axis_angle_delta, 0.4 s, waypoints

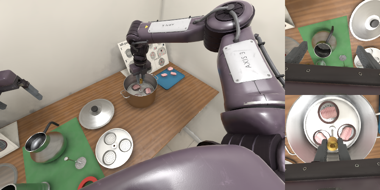R 581 -188 157, 0 0 -100, 17 -99 0, 22. L 516 323 282, 0 0 -100, 0 -100 0, 110. Base. Camera 127 -26 623, 58 -22 -79, -36 -93 0

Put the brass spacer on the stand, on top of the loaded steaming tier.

right position: -0.1 -0.1 -2.4; gripper: 1.3
left position: 0.0 0.0 0.0
base: 0.0 0.0 0.0
